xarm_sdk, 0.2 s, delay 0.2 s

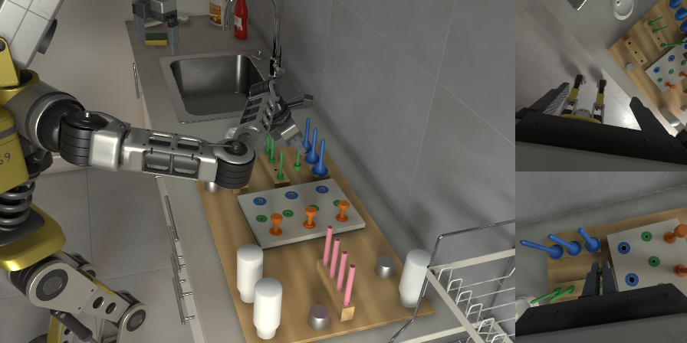R 583 -383 137, 44 -27 -86, -53 -85 -1, 6. L 401 -50 396, 0 0 -100, 0 -100 0, 110. Base. Camera -454 -1072 949, 63 51 -58, 64 -77 2
right.set_servo_cartesian([583.5, -382.7, 136.9, -179.5, -31.0, -32.5])
right.set_gripper_position(49)
left.set_servo_cartesian([400.5, -49.9, 396.3, 180.0, 0.0, 0.0])
left.set_gripper_position(850)
base.move(0.0, 0.0, 0.0)

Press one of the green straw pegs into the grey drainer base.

right.set_servo_cartesian([577.1, -473.9, 135.9, -179.8, -31.1, -31.4])
right.set_gripper_position(0)
left.set_servo_cartesian([400.7, -49.6, 396.2, 180.0, 0.0, 0.0])
